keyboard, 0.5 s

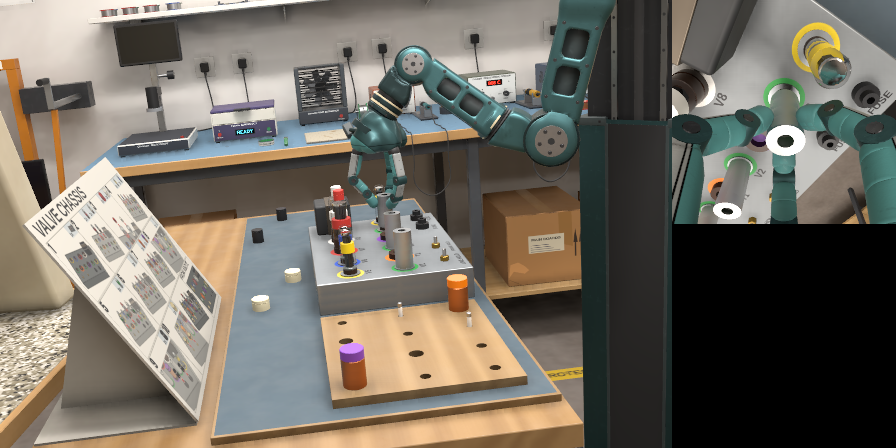R 53 334 1362, -1 100 0, 100 1 8, 21, tips 0 -18 151, 17 10 151, -17 10 151. Base. Camera 452, -3 26 96, 99 10 0

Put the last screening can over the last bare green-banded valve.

> f9 w1 x15 index -1 -1 -1
